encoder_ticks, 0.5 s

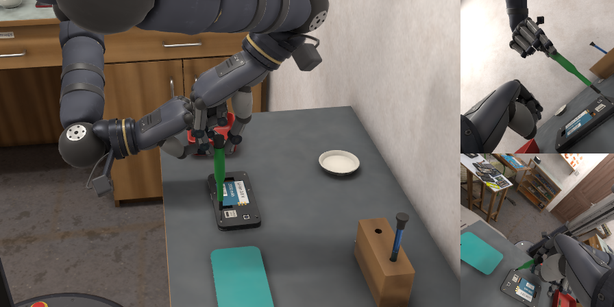R joints 72 25 -98 77 101 -101 -141, 444 -160 1027, -2 0 -100, -97 -26 2, 1, tips 16 37 124, 16 62 125, 7 45 63, -10 43 56, -22 42 51. L joints 14 -2 -84 64 -82 -92 103, 435 -49 961, 83 26 -49, -51 2 -86, 0, tips 21 -44 81, 17 -48 124, 6 -44 74, -10 -40 66, -23 -38 60. Torso joints 920. Base. Camera 509 -868 1489, -6 83 -56, 100 7 -1
2864,2334,938,2922,3195,894,438,1,16,37,124,16,62,125,7,45,63,-10,43,56,-22,42,51,2211,2022,1092,2773,1118,1001,3221,0,21,-44,81,17,-48,124,6,-44,74,-10,-40,66,-23,-38,60,920,0,0,2048

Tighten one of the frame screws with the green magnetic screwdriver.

2858,2331,938,2911,3192,898,436,0,18,56,116,19,44,118,7,45,63,-10,42,56,-21,41,51,2211,2021,1092,2772,1118,1001,3222,0,21,-44,81,17,-48,125,6,-44,75,-10,-40,66,-23,-38,60,920,0,0,2048
